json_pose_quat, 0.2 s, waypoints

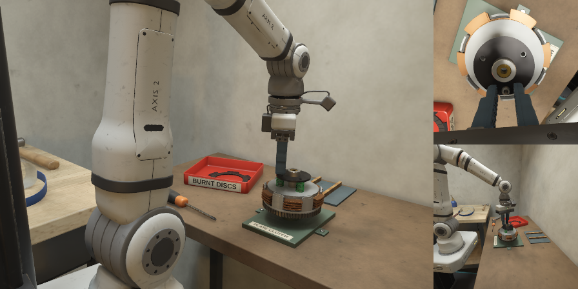R 433 55 129, 0 0 -100, -77 -64 0, 20. Camera -158 -445 384, 61 75 -26, 78 -63 2
{"arm": {"position": [0.433, 0.055, 0.129], "rotation": [0.002, -0.906, 0.424, 0.002], "gripper": 0.020}}

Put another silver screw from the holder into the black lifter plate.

{"arm": {"position": [0.433, 0.056, 0.139], "rotation": [0.002, -0.907, 0.422, 0.002], "gripper": 0.025}}
